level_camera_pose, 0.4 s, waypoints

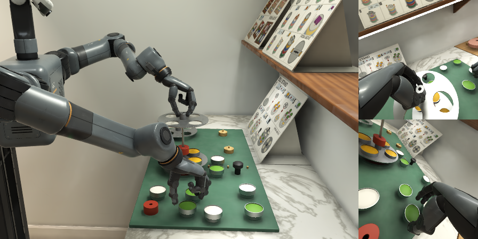R 22 489 835, -1 100 0, 87 0 49, 59, tips 16 9 124, 27 84 125, 6 85 125, -13 40 67. L 12 338 1130, 5 95 -31, -100 5 -2, 14, tips 17 -30 123, 25 -63 125, 6 -59 124, -14 -43 56. Base. Camera 561, 0 31 95, 100 0 0
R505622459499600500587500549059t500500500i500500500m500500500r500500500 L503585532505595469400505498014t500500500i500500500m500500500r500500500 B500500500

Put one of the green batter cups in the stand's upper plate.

L503588532505595469400505498000t501482494i499512496m500508496
